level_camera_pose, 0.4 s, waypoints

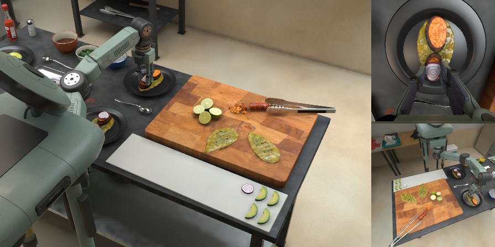R -165 1180 1650, 0 100 0, 90 0 -45, 32. Base. Camera 1228, 1 66 75, 100 -1 0
R459795662500600500590500455032 B500500500

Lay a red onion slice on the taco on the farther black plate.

R459795662500600500589500455048
